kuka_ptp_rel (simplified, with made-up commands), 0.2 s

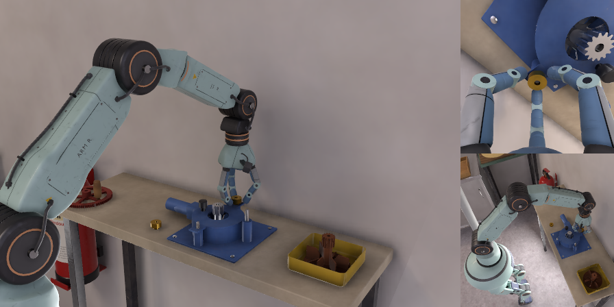R joints 7 33 78 1 62 -118, 567 -69 69, 0 0 -100, -34 94 0, 34, tips 0 -25 147, 22 12 146, -22 12 147. Torso joints 296. Base. Camera -453 -739 606, 78 53 -32, 56 -83 0

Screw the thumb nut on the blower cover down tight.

PTP_REL {A1 0.00, A2 0.03, A3 -0.06, A4 -0.02, A5 0.07, A6 -23.54}
GRIP(26.9)
SET_thumb({thumb_x 0.0, thumb_y 4.3, thumb_z 0.0})
SET_index({index_x -4.0, index_y -2.1, index_z 0.0})
SET_middle({middle_x 5.1, middle_y -2.1, middle_z 0.1})
